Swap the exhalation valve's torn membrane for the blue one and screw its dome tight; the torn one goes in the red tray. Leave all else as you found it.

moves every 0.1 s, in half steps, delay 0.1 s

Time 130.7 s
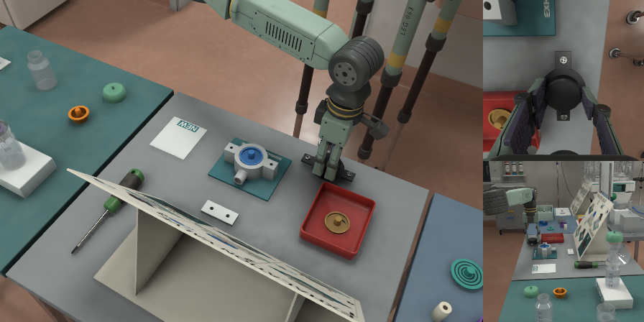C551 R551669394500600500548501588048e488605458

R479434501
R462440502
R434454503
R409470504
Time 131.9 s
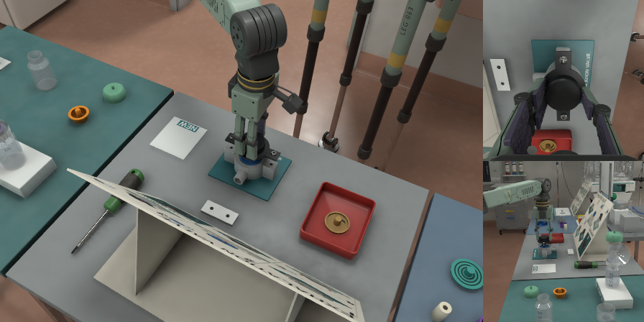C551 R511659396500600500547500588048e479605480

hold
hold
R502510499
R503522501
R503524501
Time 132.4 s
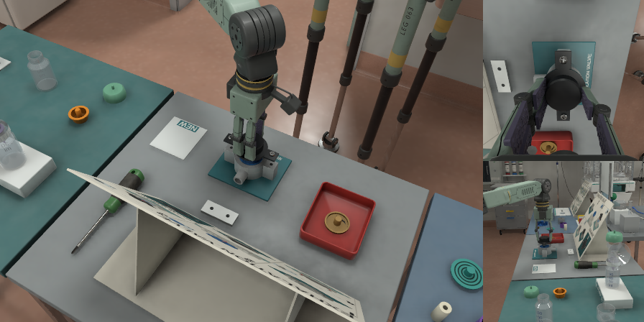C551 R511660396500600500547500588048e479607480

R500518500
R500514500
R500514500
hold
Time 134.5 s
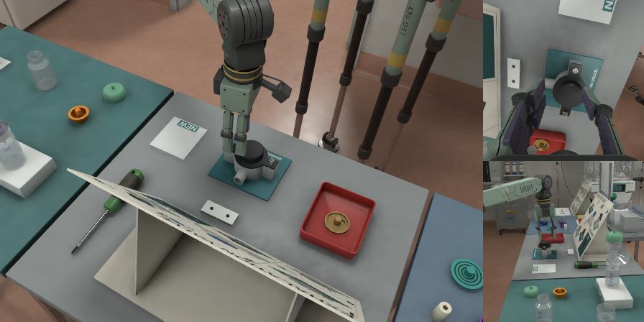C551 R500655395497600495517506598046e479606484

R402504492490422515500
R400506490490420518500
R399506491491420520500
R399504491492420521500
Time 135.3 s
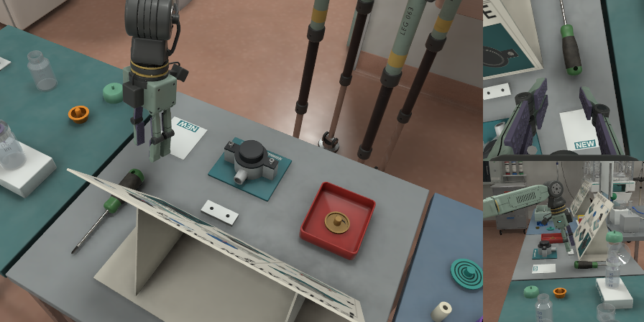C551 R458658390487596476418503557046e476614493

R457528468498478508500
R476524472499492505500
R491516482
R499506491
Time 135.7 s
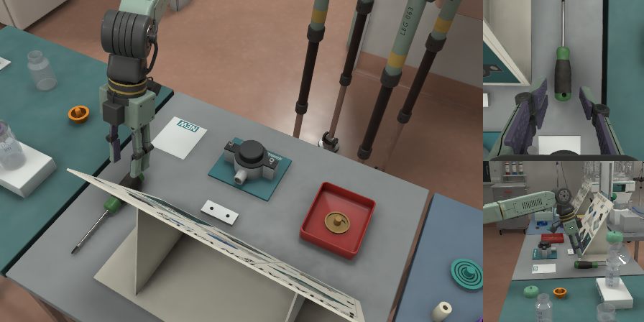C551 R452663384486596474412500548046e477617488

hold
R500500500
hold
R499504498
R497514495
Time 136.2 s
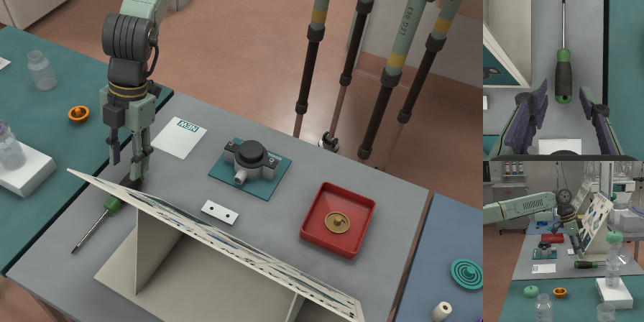C551 R451663384486596474412500548046e477617488

R495526491
R494534490
R493538488
R494538487
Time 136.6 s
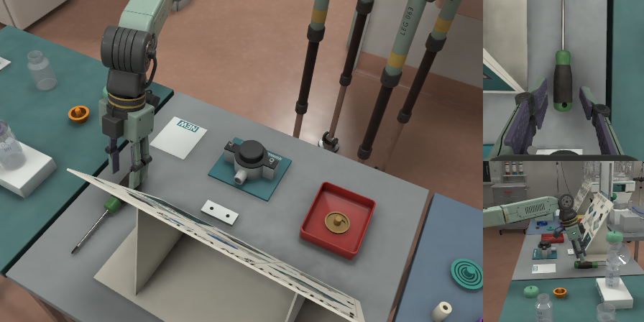C551 R450670382486596474412500548046e477620485

R495534489
R496528493
R498518497
R499508498
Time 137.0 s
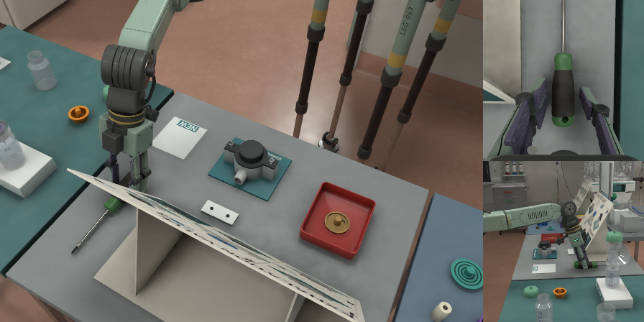C551 R449676380486596474412500548046e477623484

hold
R500500500500498500482
hold
R500500500
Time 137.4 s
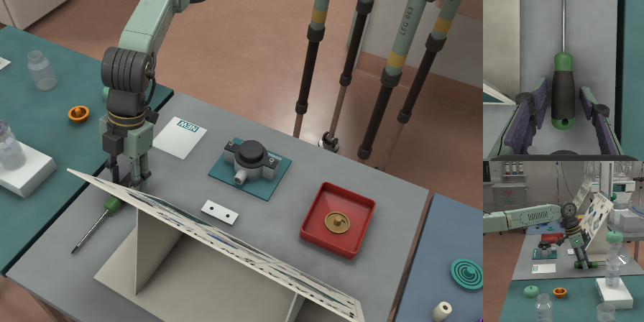C551 R449676380486596474412500547045e477623484

hold
hold
hold
hold
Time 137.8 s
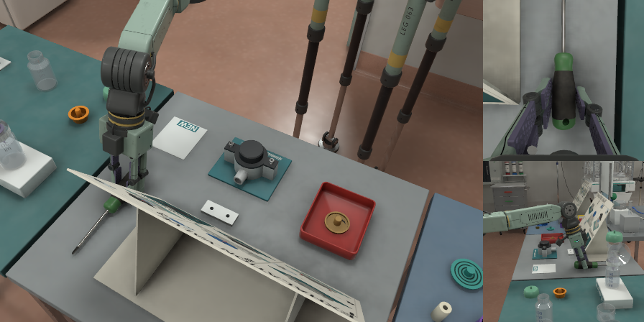C551 R449676380486596474412500547033e477623484

R500500500500500500493
R500500500500500500504
hold
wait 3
R500484500
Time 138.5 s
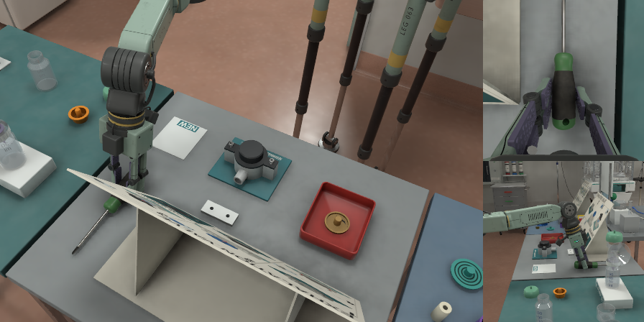C551 R449676380486596474412500547032e477623484

R501468502e500490500
R506452510499504498500e499482510
R514446527499508498500e496478524
R529454555499514498500
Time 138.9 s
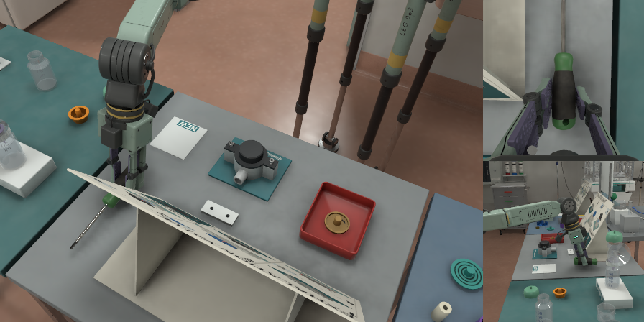C551 R450669381486596474413501549032e477619486

R543472582500520496500
R549484592499524494500
R551482595499524491500
R551482595499524491500
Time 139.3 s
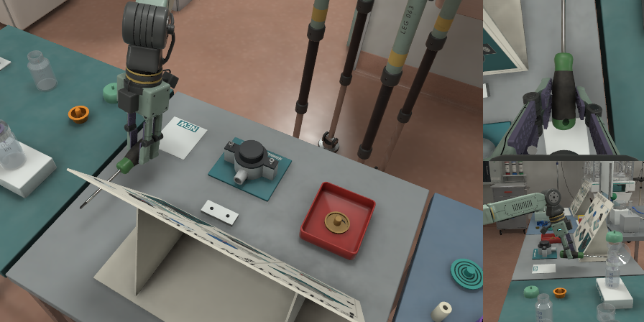C551 R459663398484595475421503562032e476617505

R550484594500526493500
R544484584499536491500
R533484566497548488500
R518488538496562486500e506494522
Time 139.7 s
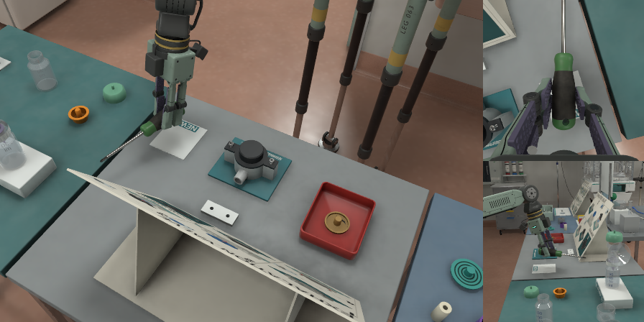C551 R469659417484596477438508578032e478615521

R503490512496572486500e500494496
R496494498496576486500
R494492494493578488500
R494490494492578491500
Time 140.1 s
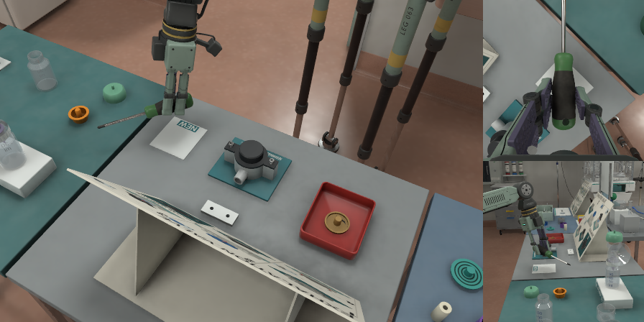C551 R469657420483597483487515598032e478613519

R492492495492576491500
R493492497492576491500
R493492497493576492500
R492490495491576494500
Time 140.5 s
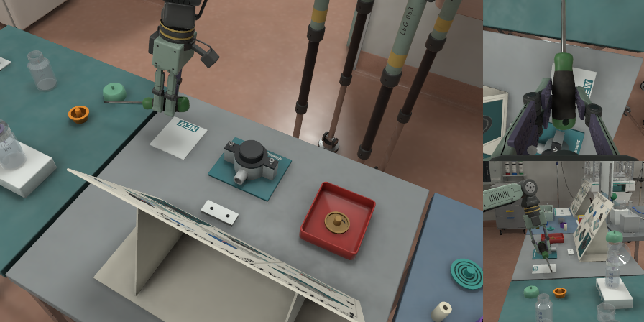C551 R468655419481597487537520591032e478611516

R494492494491578496500e498494480
R494492494491578496500e498494480
R492492495491576496500
R492490495489578497500
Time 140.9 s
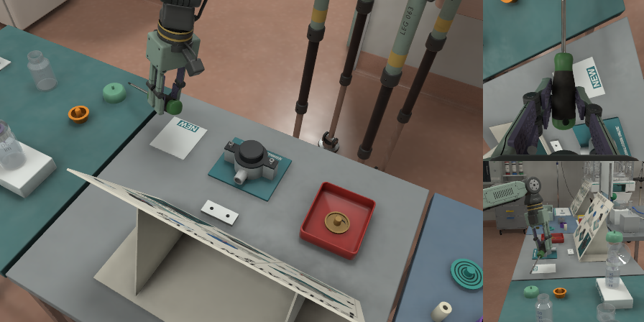C551 R467653418479597493584522549032e477608511

R495492496490578499500
R495492496491578501500
R494492494489578502500
R492490495488576503500
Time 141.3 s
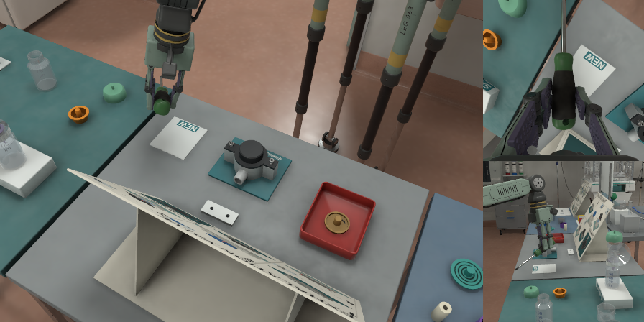C551 R465652417477597498597523493032e478605507

R493492497488576503500
R495492496488576503500
R494490494489576505500e505476481
R492490495489576505500e510460482
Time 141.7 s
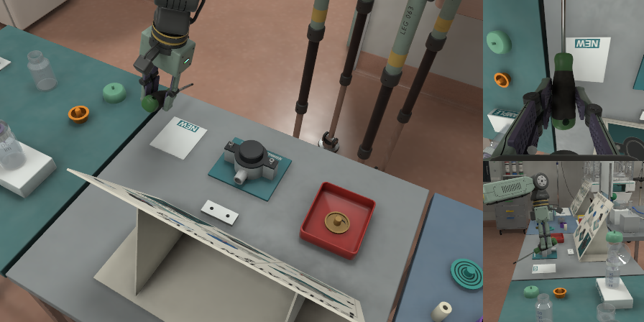C551 R464650416475597502581522446032e478603504

R493492497488576507500
R493492497486576508500
R494492494486576508500
R494490494485576509500
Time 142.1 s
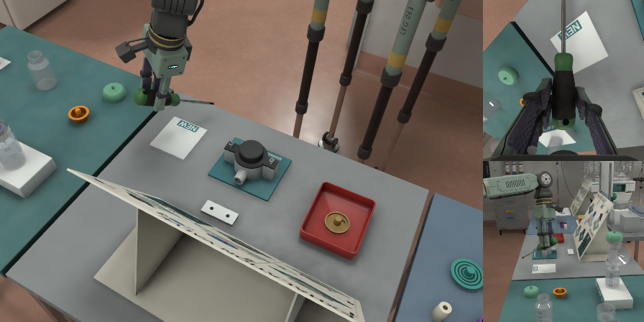C551 R462648415473596508531517406032e480596499

R494490494486574511500
R493492497486574511500
R495492496487568510500
R495494496489556509500
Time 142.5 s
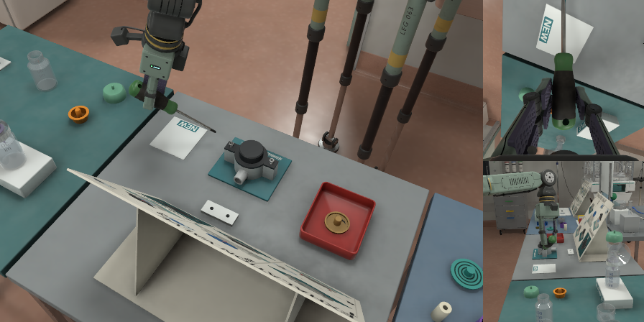C551 R461647414472595513476506403032e481593496

R496496498492538507500
R497498499496520505500
R500498500
hold
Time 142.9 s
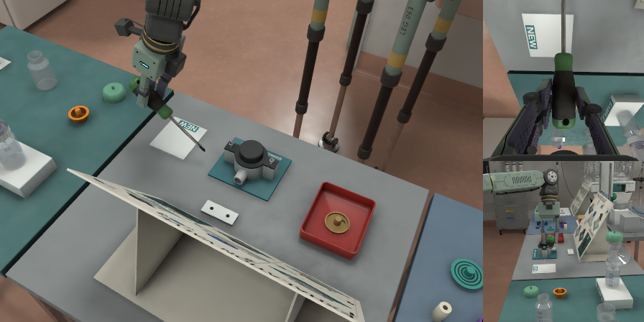C551 R460646413471594516453500412032e481592494

hold
R503512498
R507524496
R510538497
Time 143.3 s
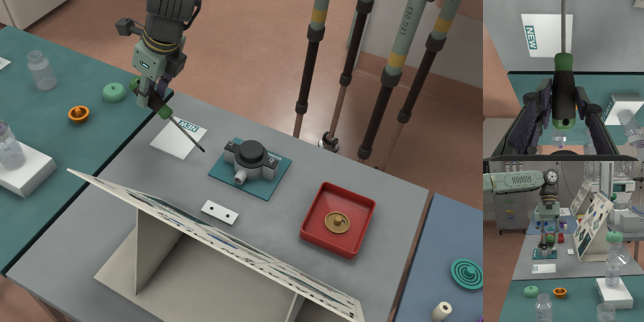C551 R461647413471594515453500411032e481593494

R511540495e491526494
R514534492e493524492
R515522491
R516510492
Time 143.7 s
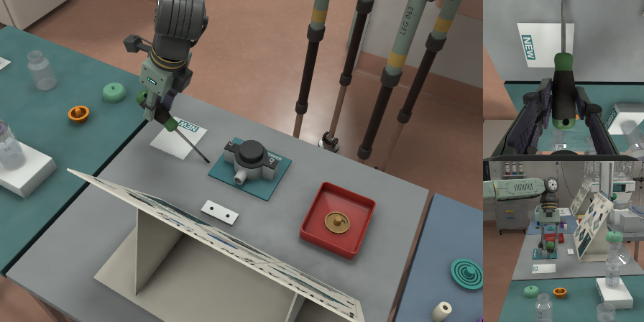C551 R464655412471595515453500411032e480597493

R516506492
R512504493500500500500
hold
hold
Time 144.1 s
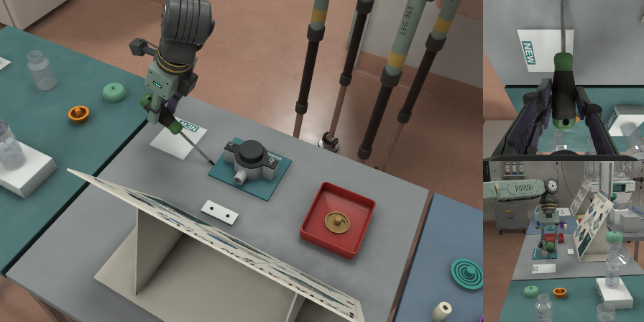C551 R465655411470594516453500412032e480597492

R515496491497500495500
R522486487495500491500
R534472479493500485500
R544466473490500483500
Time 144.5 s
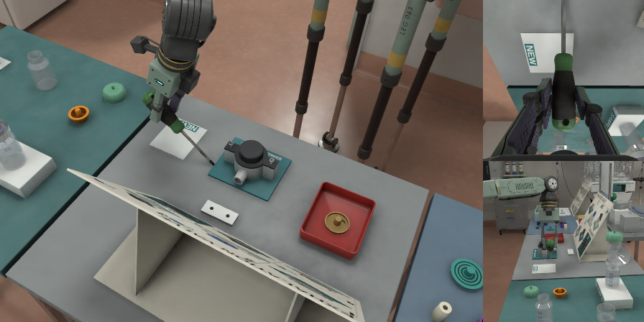C551 R468651410474595515453501412033e480596491

R551466469489500481500
R553472468489500481500
R555478467489500481500
R556484469489500481500
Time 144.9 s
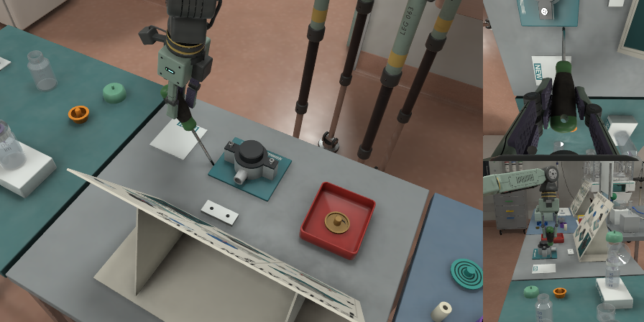C551 R478643404486599509453501412032e481595488

R559488466486500481500
R555494467489500481500
R544500473491500485500
R534506479493500488500
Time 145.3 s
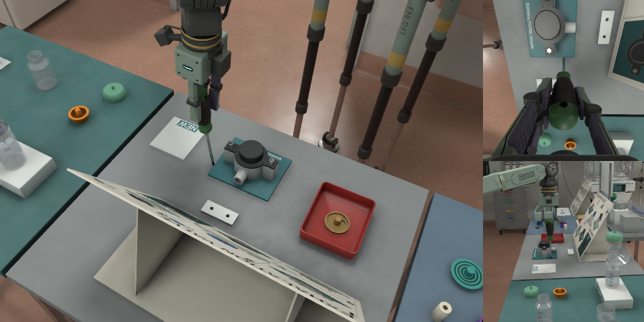C551 R489640399496600503454501411032e481596486

R517508490
R507508496
hold
hold
R499498498499486498490
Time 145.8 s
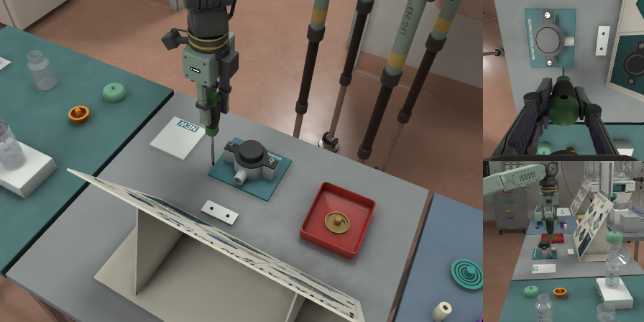C551 R492640397499600500453500412031e481597485

R499488498499470498500
R498468501501446497500
R498450504501424497500
R497438502499406498500e510472494
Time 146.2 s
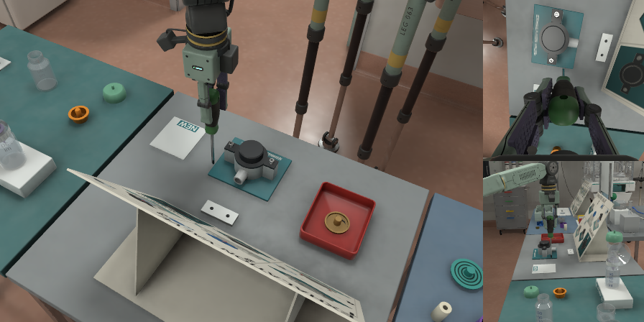C551 R491636397501600501481501402031e481596484

R498438501499394498500e511472491
R502446503499388498500e508482490
R505464504499386498500e508482498
R509484504498388501500e503492501
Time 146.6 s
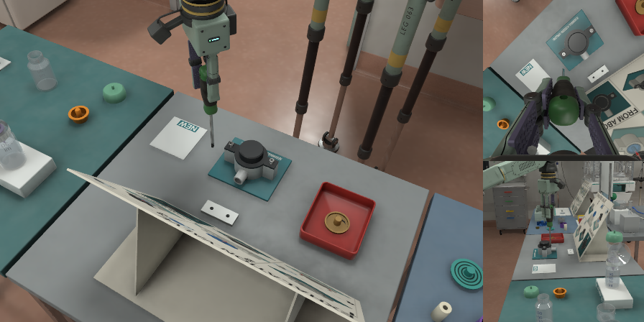C551 R491624398502600501556500417031e483591482

R512494504498386501500e500496504
R515500505498386501500e499498503
R513500506498388501500e497506502
R515500505498390501500e500498504
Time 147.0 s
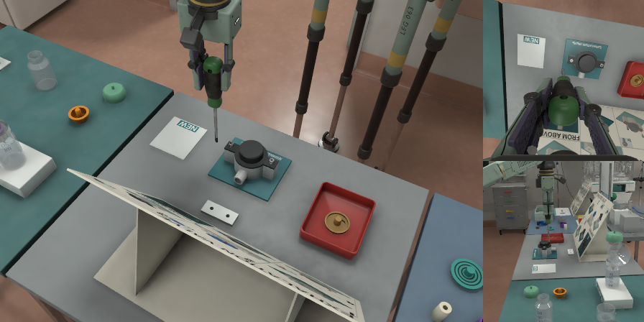C551 R494623399500600501599500486031e483591483

R515500505500388500500e500498504
R513500506501386502500e501494506
R515500505501388502500e500496504
R515500505500388500500e497508499
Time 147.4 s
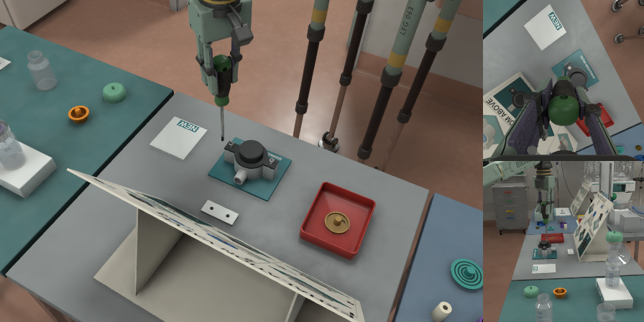C551 R497623400499600501576501565031e483590484

R515500505500388500500e499500505
R512500504501388502500e499502503
R512500504501390502500e500498504
R508504502500386500500e498504504
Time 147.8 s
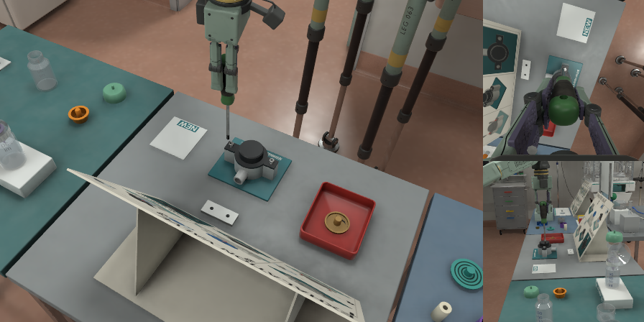C551 R500623401498600500504500600031e483591485

R501506502500390500500e499500505
R500508500500400500500e500500507
R500508500500412500500e497508502
R500504500500436500500
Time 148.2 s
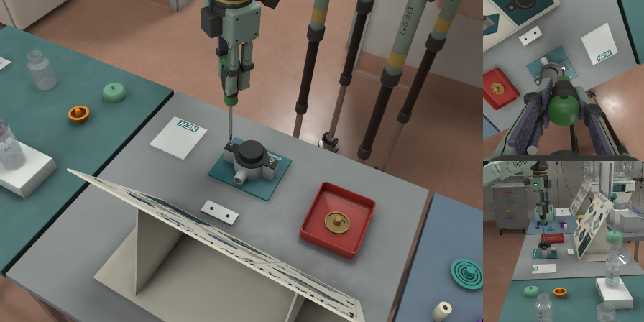C551 R501624401499600499438500579031e483591486

R500502500500456500500
R500502500500478500500
hold
hold
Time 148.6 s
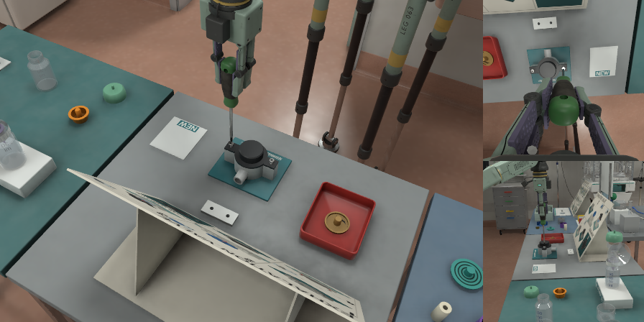C551 R501625401499600498415500553031e482594485

R500510500e501496506
R501518502500508500500e502492511
R499514503500548500500e506480513
R500506500500590500500
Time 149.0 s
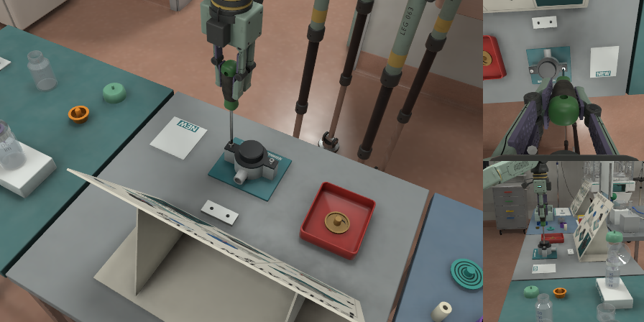C551 R501627401499600498419500558031e482592487

R500506500500612500500
R500506500500616500500
R500506500500616500500
R499506498502618499500e509480499
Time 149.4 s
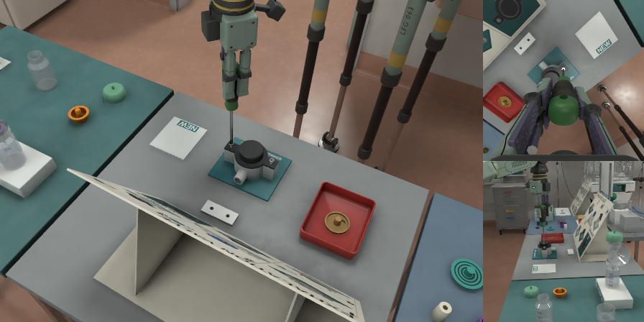C551 R501627402498600499486501599031e485584489

R499506498502616499500e500502493
R500506500500618500500e499504494
R500506500500618500500e498504497
R500506500500616500500e501500497
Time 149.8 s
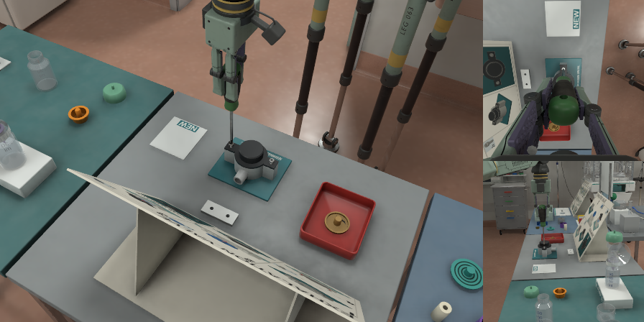C551 R501627401498600501557500582031e486583488

R499506498502618499500e500504496
R499504498502616499500e497508495
R500504500502620499500e497504499
R500506500500618500500e497506499
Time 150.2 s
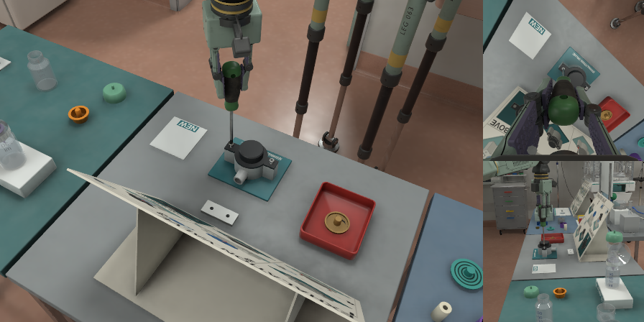C551 R501627401500600502600500500031e486584487

R500506500500618500500e499502503
R499506498502616499500e498504501
R499506498502618499500e499500503
R500506500500618500500e495510503
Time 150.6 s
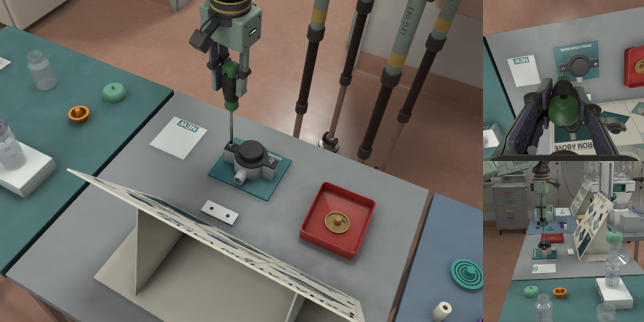C551 R501627401501600501573500431031e485584488

R500506500500616500500e497502507
R497506499501616497500e496506505
R498506501499618498500e499502505
R500506500500610500500e495512503
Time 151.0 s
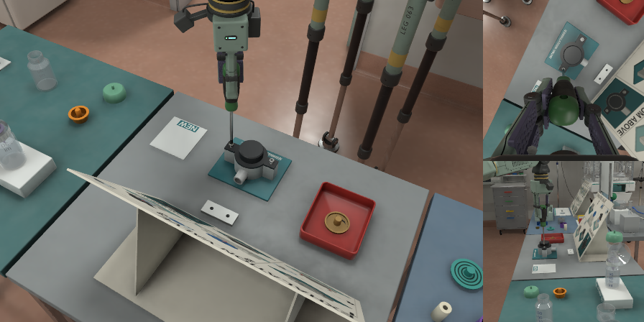C551 R501627401502600500484500401031e485584489

R500506500500570500500
hold
hold
hold
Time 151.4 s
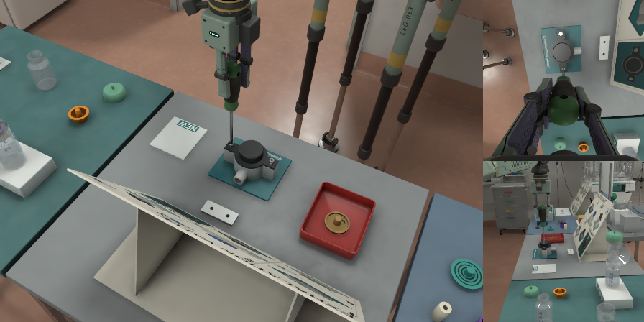C551 R501627401501600499446500416031e485585489

R500498500500496500500
R500490500500484500500
R500490500500444500500
R500494500500404500500e487536482
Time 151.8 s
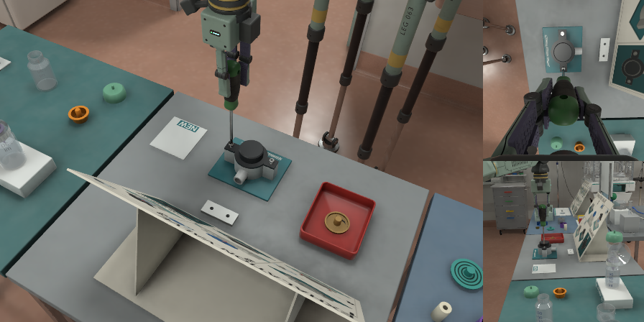C551 R501626401502600499463500407031e484586488

R500500500500388500500
R502500499500382500500
R502500499500380500500e498508489
R500500500500384500500
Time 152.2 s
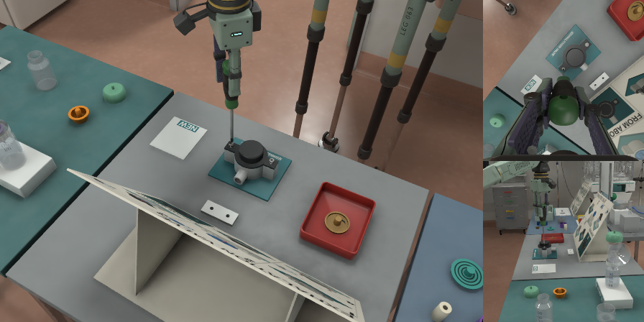C551 R501626401502600501536500407031e482592485

R500500500500382500500e503492501
R500500500500384500500
R500498500498382501500e504490502
R500500500498382501500
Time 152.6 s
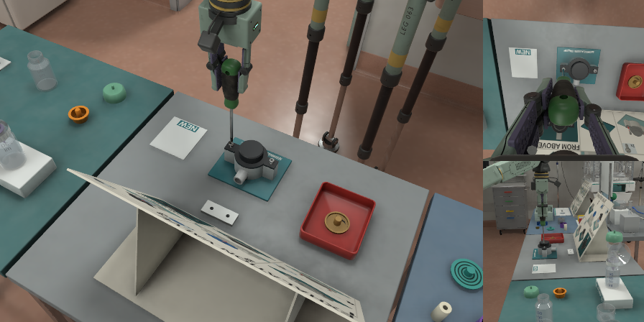C551 R501626401500600502598500478031e483592484

R501500502500382500500e501494502
R500500500500384500500e500498500
R500498500500382500500e499500503
R501500502500380500500e499500503
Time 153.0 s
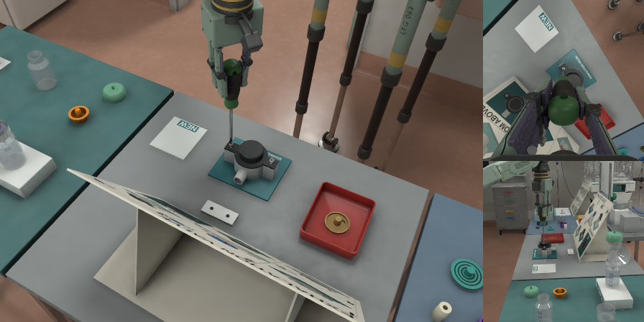C551 R501626401499600501586500551031e483591484

R500500500500380500500e498504501
R500500500500380500500e500500504
R500500500500382500500e499502503
R498500501500382500500e501494509
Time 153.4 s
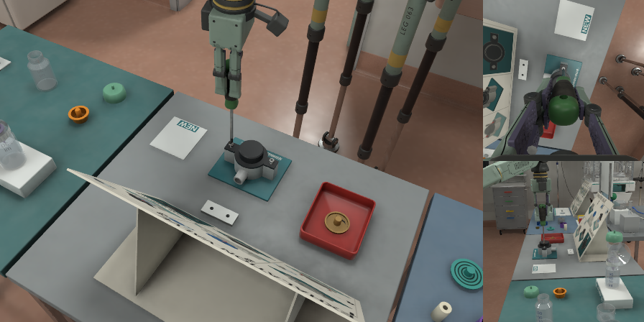C551 R501626401498600500504500600031e482592485

R498500501500382500500
R498498501500382500500e499500505
R500500500500380500500e498504504
R500500500498390501500e498504504
